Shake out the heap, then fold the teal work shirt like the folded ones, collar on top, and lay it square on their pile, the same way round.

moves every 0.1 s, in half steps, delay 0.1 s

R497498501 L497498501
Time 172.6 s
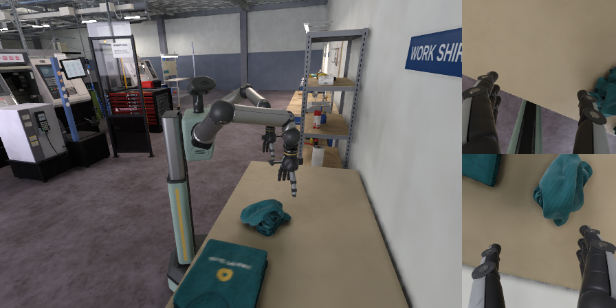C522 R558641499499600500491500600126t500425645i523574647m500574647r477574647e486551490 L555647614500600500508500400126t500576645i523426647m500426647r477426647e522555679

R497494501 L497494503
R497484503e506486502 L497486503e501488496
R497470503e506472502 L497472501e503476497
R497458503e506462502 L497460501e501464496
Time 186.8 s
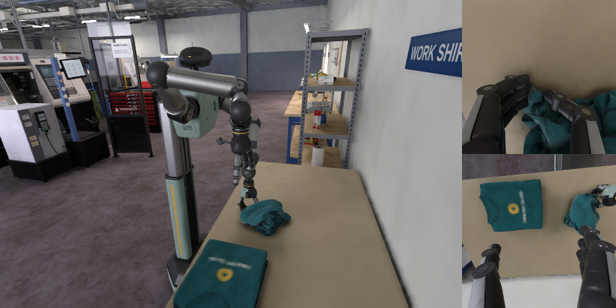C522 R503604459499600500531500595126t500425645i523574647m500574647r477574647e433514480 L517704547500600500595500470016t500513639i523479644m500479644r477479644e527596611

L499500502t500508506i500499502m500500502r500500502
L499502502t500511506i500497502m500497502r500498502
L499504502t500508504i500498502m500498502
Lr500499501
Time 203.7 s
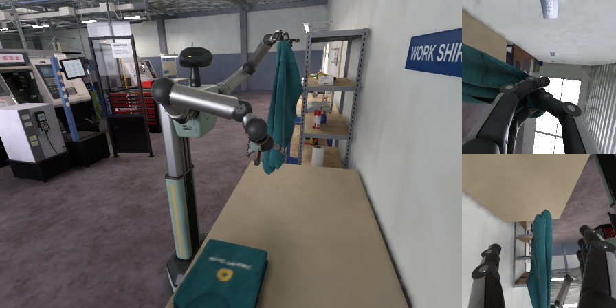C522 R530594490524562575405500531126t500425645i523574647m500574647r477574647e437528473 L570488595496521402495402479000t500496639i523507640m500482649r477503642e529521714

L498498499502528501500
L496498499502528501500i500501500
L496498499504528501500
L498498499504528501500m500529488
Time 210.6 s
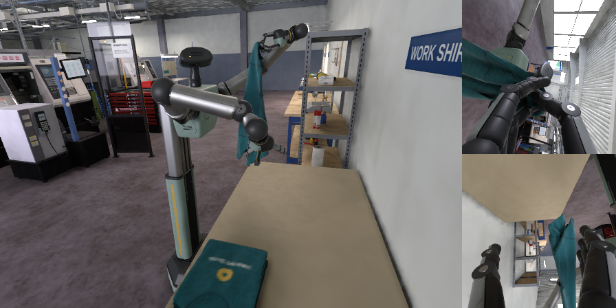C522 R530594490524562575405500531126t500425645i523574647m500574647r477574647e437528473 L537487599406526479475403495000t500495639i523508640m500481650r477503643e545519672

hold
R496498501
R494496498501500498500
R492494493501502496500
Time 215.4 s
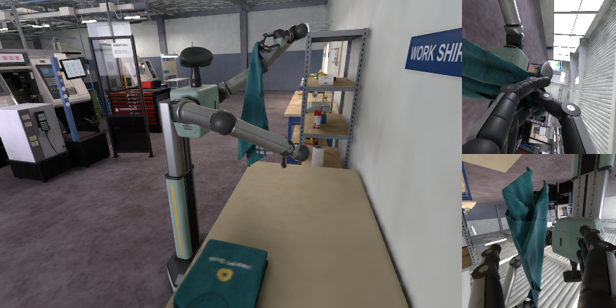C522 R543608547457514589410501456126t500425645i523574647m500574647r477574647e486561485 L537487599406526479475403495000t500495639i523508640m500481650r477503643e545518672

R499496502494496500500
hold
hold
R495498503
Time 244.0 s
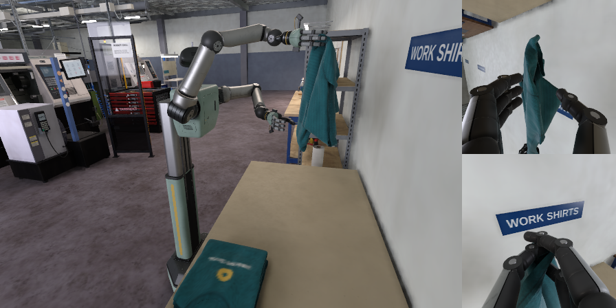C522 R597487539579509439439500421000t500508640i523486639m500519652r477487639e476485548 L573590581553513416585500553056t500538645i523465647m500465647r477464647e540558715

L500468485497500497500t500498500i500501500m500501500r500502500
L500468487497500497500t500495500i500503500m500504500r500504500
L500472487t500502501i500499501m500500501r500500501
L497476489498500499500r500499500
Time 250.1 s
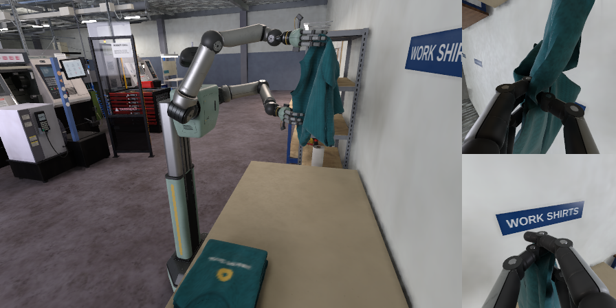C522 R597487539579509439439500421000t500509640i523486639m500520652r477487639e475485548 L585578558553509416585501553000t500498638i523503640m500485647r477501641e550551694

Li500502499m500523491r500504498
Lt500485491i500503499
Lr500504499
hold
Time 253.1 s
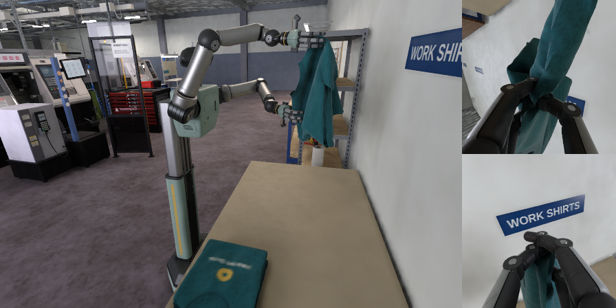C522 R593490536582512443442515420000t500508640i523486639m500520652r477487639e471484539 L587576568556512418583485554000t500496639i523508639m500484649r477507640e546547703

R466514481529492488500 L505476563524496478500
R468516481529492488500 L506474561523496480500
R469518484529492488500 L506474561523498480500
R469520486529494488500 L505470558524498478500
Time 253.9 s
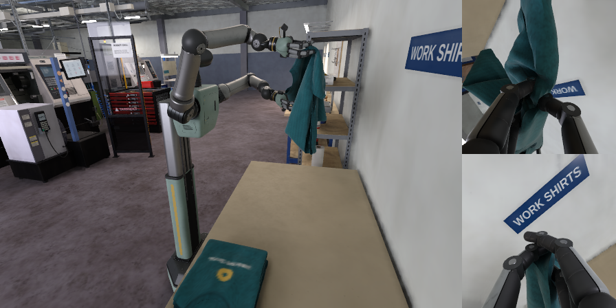C522 R581498532590517460458558430000t500508640i523486639m500519652r477488640e458487514 L589564594565520427568442544000t500495639i523508639m500484649r477507640e530540723

R474524502532496493500 L499466544524498483500i500502500r500503499e472482523
R475524505531496495500 L499464544524498483500e474480517
R475526507530496499500 L499462544526500483500e474480517
R473526506532496500500 L497460541526500483500m500529488
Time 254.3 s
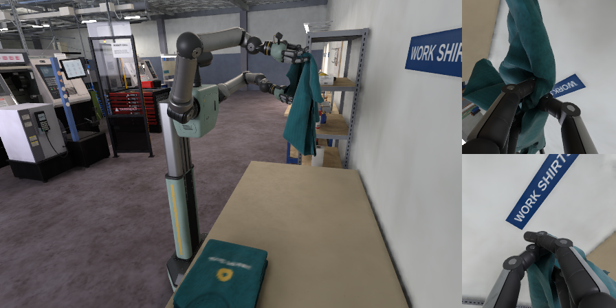C522 R576504533592523467462574445000t500509640i523486639m500520652r477488640e455490507 L590557604568525431559426532000t500495639i523509640m500484650r477508640e524536729

R473528506532496500500 L496458539526500483500t500484489
R473530506532494498500 L496456539528498484500
R473532506532496498500 L497454537526498485500m500530487r500502499
R473532506532496500500 L495452534526500485500i500502499
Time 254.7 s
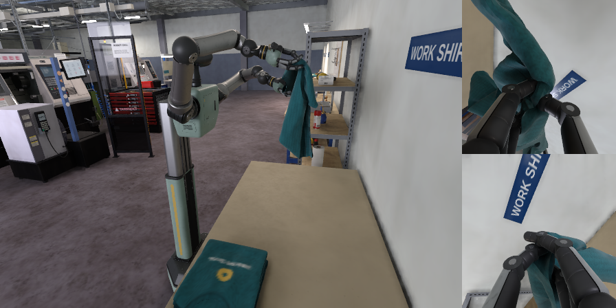C522 R570512535593529476464586463000t500508640i523486639m500519652r477488640e452495499 L590548613572530437549414515000t500495639i523509640m500483650r477509640e519533731

R474534509530496499500 L494450534526500483500
R475534511532496500500 L494448532526498483500r500502499
R475536511532496500500 L495448530526498483500m500531487
R474538510532494500500e483530467 L493446529528500484500e485466493
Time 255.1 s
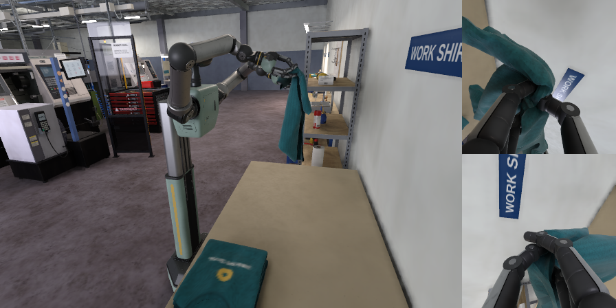C522 R566518537593533485465592481000t500508640i523486639m500519652r477488640e451499494 L589538620575532443539408500000t500494639i523510640m500483650r477509640e516530732

R474538510532494500500e481532469 L492446527526500485500r500502499
R476532509526496498500 L491454520521498488500t500484488
R483522507518498497500r500497498 L492468512516498490500i500502499
R492510504508500501500 L496484507
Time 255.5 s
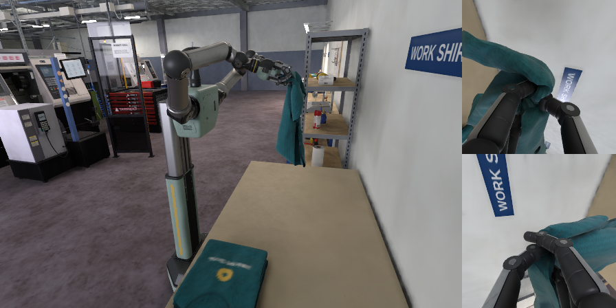C522 R561527539594533495467594500000t500509640i523486639m500520652r477489640e447507486 L588528625579534449529406482000t500495639i523510640m500483650r477509640e513523730

R497502503504500501500 L499494504503500499500
hold
R497498501
hold
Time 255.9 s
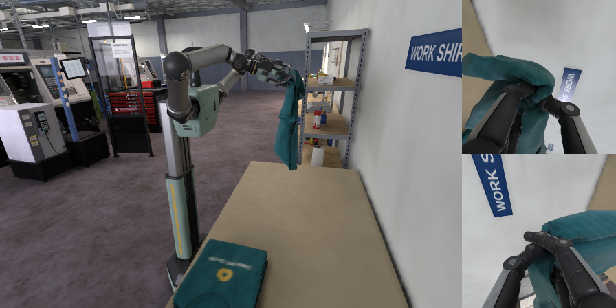C522 R561527540594534495466594502000t500508640i523486639m500520652r477489640e447507486 L588527626579535450529406481000t500494639i523510639m500483650r477509640e513523730

Lr500503499
L494498498
L494498498
Lt500483488
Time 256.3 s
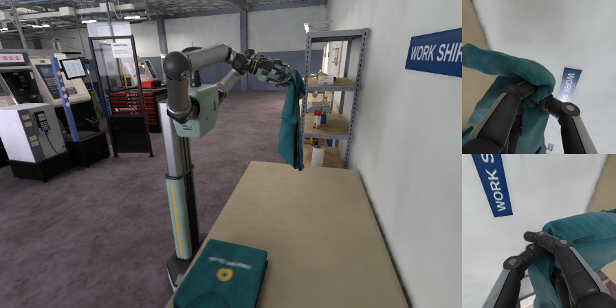C522 R561527540594534495466594502000t500508640i523486639m500520652r477489640e447507486 L588527626579534450529406481000t500495639i523510639m500484650r477510640e513523730

Lm500532486
hold
Li500502499
Lr500503498
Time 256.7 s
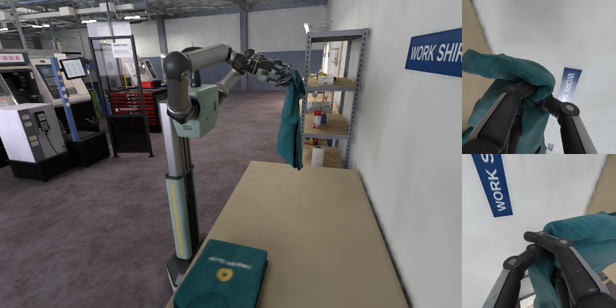C522 R561527540594534495466594502000t500509640i523486639m500520652r477489640e447507486 L588527626579534450529406481000t500494639i523510639m500483650r477510640e513523730

hold
Lt500482487
Lm500533486
hold
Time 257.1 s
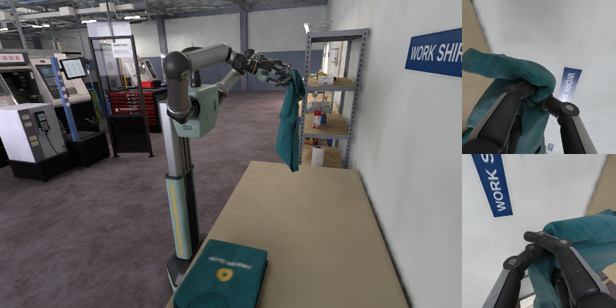C522 R561527540594534495466594502000t500508640i523486639m500520652r477488640e447507486 L588527626579534450529406481000t500494639i523511639m500483650r477510640e513523730

Li500502499
Lm500534486r500504499
hold
Lt500481486r500504498
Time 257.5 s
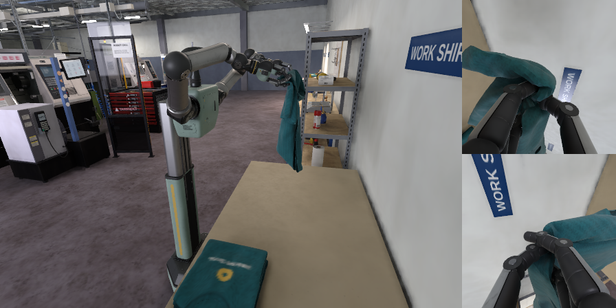C522 R561527540594534495466594502000t500509640i523486639m500520652r477488640e447507486 L588527626579534450529406481000t500494640i523512639m500483651r477510641e513523730

Li500503499m500534485
hold
hold
Lm500535485r500503498
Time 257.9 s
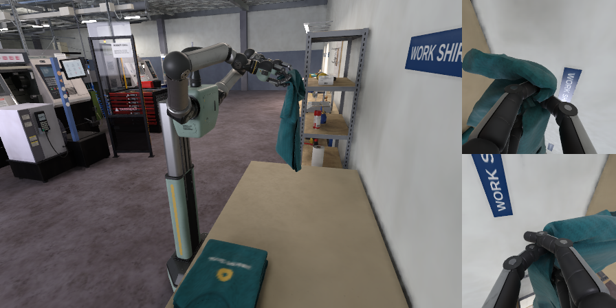C522 R561527540594534495466594502000t500508640i523486639m500520652r477488640e447507486 L588527626579534450529406481000t500494640i523513639m500483651r477511640e513523730

hold
Li500501500
hold
hold
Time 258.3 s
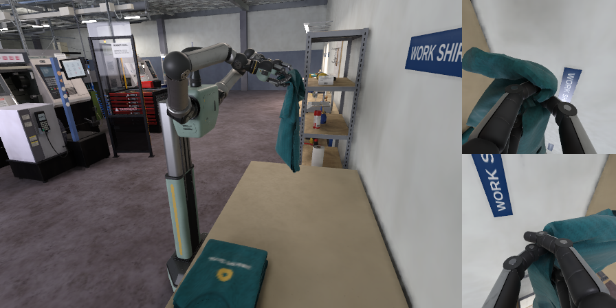C522 R561527540594534495466594502000t500508640i523486639m500520652r477488640e447507486 L588527626579534450529406481000t500495641i523513639m500483651r477512640e513523730

hold
Lt500480485
hold
hold
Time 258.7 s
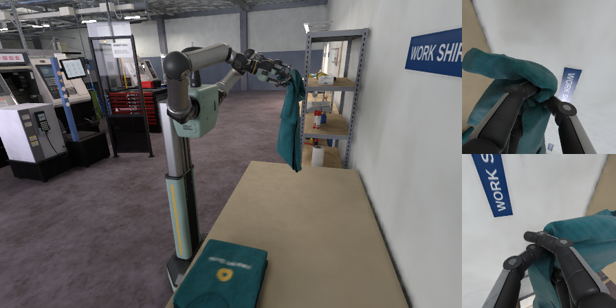C522 R561527540594534495466594502000t500509640i523486639m500520652r477488640e447507486 L588527626579534450529406481000t500495641i523513639m500483652r477512640e513523730

Lt500480485i500502499
hold
hold
hold
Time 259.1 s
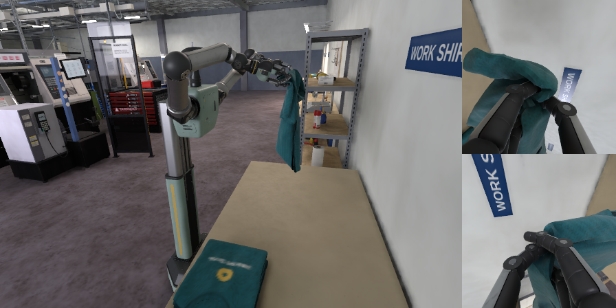C522 R561527540594534495466594502000t500508640i523486639m500520652r477488640e447507486 L588527626579534450529406481000t500494641i523514639m500482652r477512640e513523730

hold
hold
hold
hold
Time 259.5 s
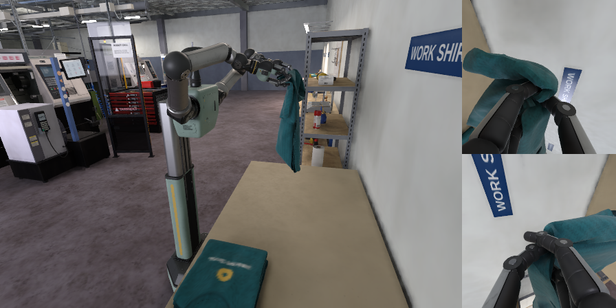C522 R561527540594534495466594502000t500508640i523486639m500520652r477488640e447507486 L588527626579534450529406481000t500494641i523514639m500483652r477512640e513523730

hold
hold
hold
R496500499 L498496499501500498500
R498510499506500500500 L501490496506500495500
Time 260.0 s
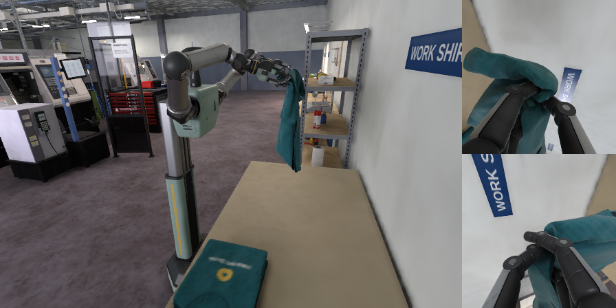C522 R561527540594534495466594502000t500509640i523486639m500520652r477488640e447507486 L588527626579534450529406481000t500494641i523514639m500482652r477512640e513523730

R500522500515500499500 L507482492511500491500
R504534499522498497500 L513472485517500486500
R508544501528498496500 L517464480523498482500
R510548503532500498500 L517462478525498481500
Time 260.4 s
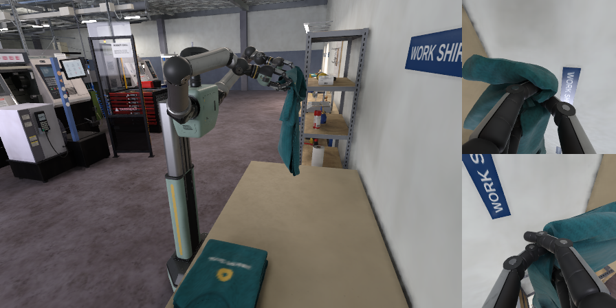C522 R562533540594533500467593513000t500508640i523486639m500520652r477488640e447511483 L591523624582533453522407472000t500494641i523514639m500483652r477512640e514519727

R508548507532500498500 L517464478527500481500
R509546511532498498500e506536481 L517464478527500481500
R511542512533498496500 L517464480526498479500
R510540514531500495500 L515466478526498479500
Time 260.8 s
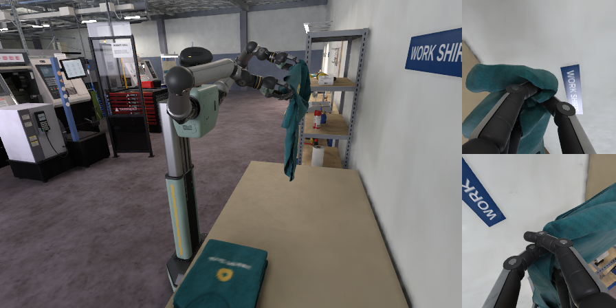C522 R565544542595531508468588536000t500509640i523486639m500520652r477488640e449519479 L596515619587530460509412453000t500493641i523514639m500482652r477512640e516510718

R510540514530500497500 L514468475525500481500
R512540514532498498500 L515470473525500481500
R514538517532498498500 L514470475523498480500r500503499
R515534517530498497500 L514470475523498480500
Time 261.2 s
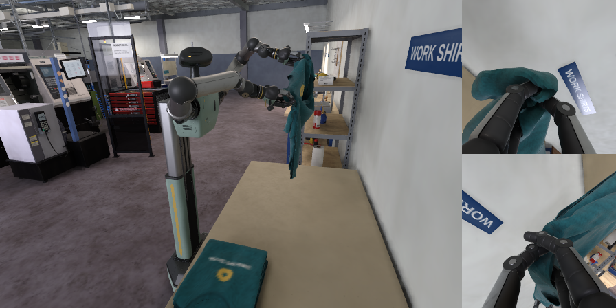C522 R568553545595527515469577556000t500508640i523486639m500520652r477488640e452527475 L600508613591524466497423437000t500492640i523514639m500482652r477512640e517503709

R515532519531498495500 L512470475525500481500
R513530519530498497500 L511472472526498483500
R514528521532498500500e518524497 L511472472528494486500
R516526522531498501500e525522502 L512470470527492488500
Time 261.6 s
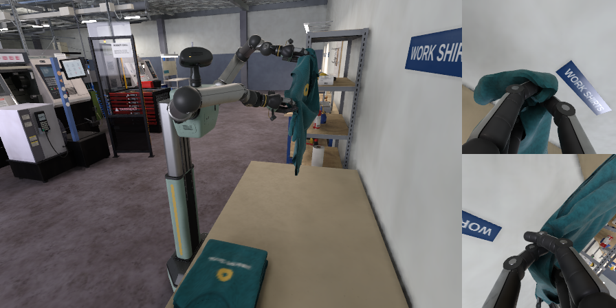C522 R572560549595521522470562572000t500508640i523486639m500520652r477488640e455536473 L604502607594519472489438422000t500493640i523514639m500482652r477513640e517497700

R518526523529496503500e529526503 L510472468528490490500
R519526527530496503500 L509474465528490490500
R519524531530496503500 L507476464528490492500
R521522534529496503500 L507476464528488492500
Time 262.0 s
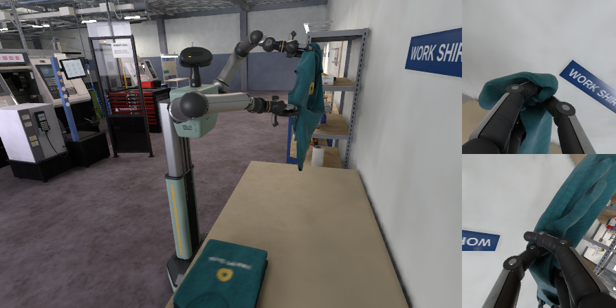C522 R577566555594518528467542584000t500509640i523486639m500520652r477487639e461540473 L607496600597517482491458410000t500492640i523514639m500482652r477513640e516490685

R520522536529496503500 L508476463528488492500
R524522537530498503500 L506478460530490491500
R523520539530498503500t500517487 L504478459530490491500
R525518541530496503500e546524521 L505478458528490490500
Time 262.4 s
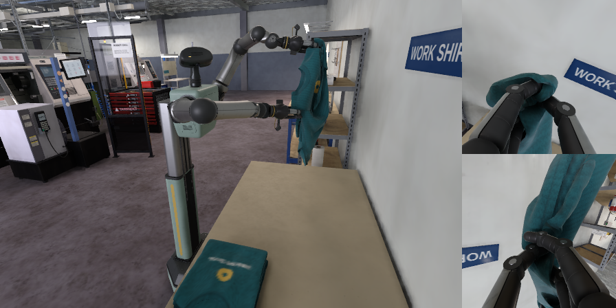C522 R582571562593514533464521591000t500508640i523486639m500520652r477487639e469546476 L609492591599514494497480402000t500492640i523514639m500482652r477513640e513486666

R525514541529496503500 L503480459526490491500
R520512536523498501500 L502484467521492492500
R512508527516498501500 L501488477516494495500
R505502516508498501500 L498492493
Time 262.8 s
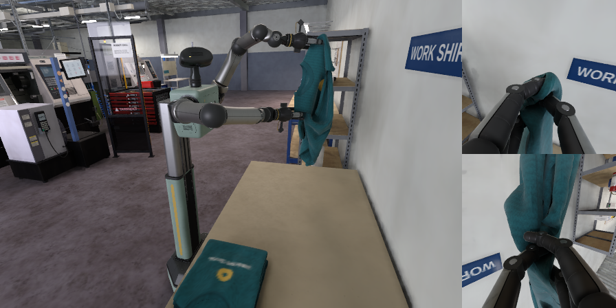C522 R588575570592509538462502593000t500509640i523486639m500520652r477487639e477551479 L611488582600509503503498400000t500493640i523514639m500482652r477513640e510486649

L495496503
hold
hold
hold
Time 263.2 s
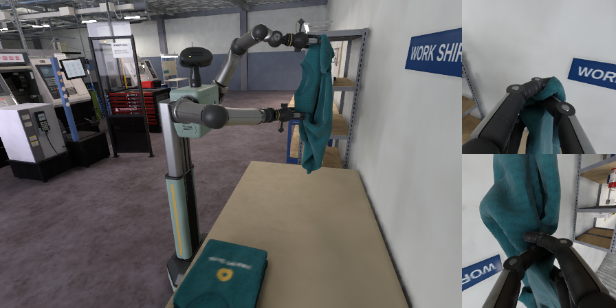C522 R588575571592509538461500592000t500510640i523486639m500521652r477487639e479553480 L611487581600509504504500400000t500492640i523515639m500482652r477513640e510486645

hold
R499498504
R500498506
hold
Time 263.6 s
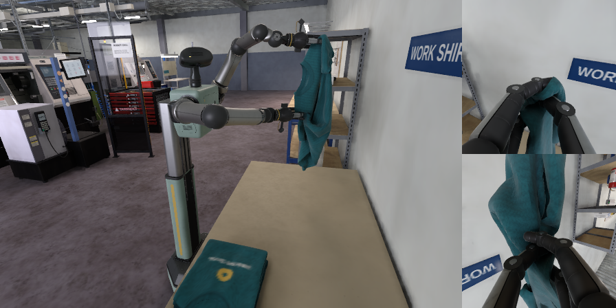C522 R588575571592509538461500592000t500509640i523486639m500520652r477487639e479553480 L611487581600509504504500400000t500492640i523515639m500482652r477513640e510486645

hold
hold
hold
Rt500515489m500463484
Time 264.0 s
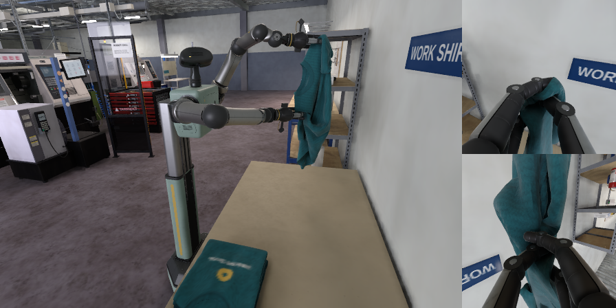C522 R588575572592509538461500592000t500509640i523486639m500521652r477487639e479553480 L611487581600509504504500400000t500492640i523515639m500482652r477513640e510486645

Rt500509491i500507503m500471488r500507503
Rt500484503i500523507m500496495r500523507
Rt500457506i500545508m500514496r500545508
Rt500448506i500546506m500520496r500546506
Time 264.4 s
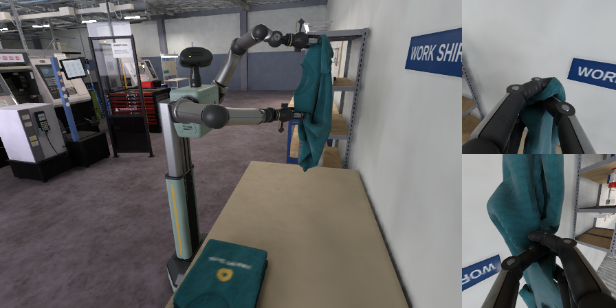C522 R589575572592509538461500592000t500505639i523498643m500519651r477498643e479553480 L611487581600509504504500400000t500491640i523515639m500481652r477513640e510486645

Rt500454502m500521497r500537501
Rt500474499i500521499m500515497r500522499
Rt500489499r500510499
hold
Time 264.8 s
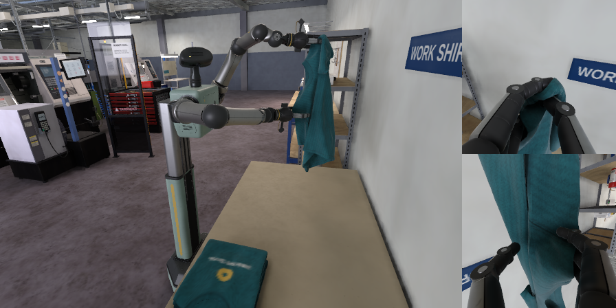C522 R588575572592509538461500592066t500457645i523539647m500540647r477541647e479553480 L611487581600509504504500400000t500492640i523515639m500482652r477513640e510486645

Rm500502500
Ri500501500
hold
hold
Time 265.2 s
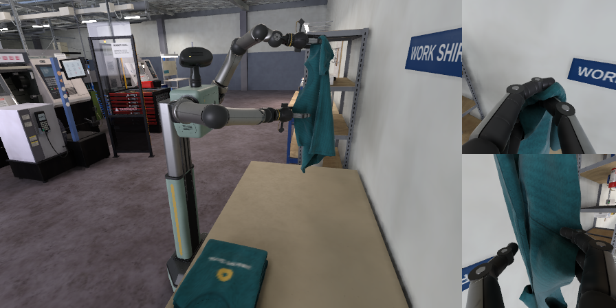C522 R589575572592509538461500592070t500455645i523543646m500543646r477543647e479553480 L611487581600509504504500400000t500492640i523515639m500482652r477513640e510486645

hold
hold
hold
hold
